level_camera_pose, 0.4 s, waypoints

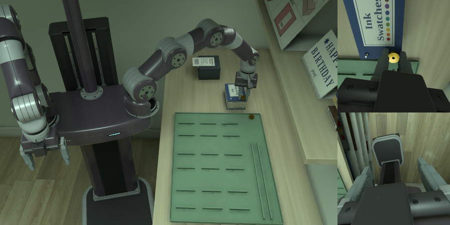R -383 814 655, 0 100 0, -98 0 -18, 94. L 320 1051 1214, 0 100 0, 98 0 -20, 22. Base. Camera 1122, -2 69 73, 100 3 0
R404703414500600500402500482094 L580763553500600500598500480022 B500500500

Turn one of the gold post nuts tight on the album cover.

L580764553500600500544500410013
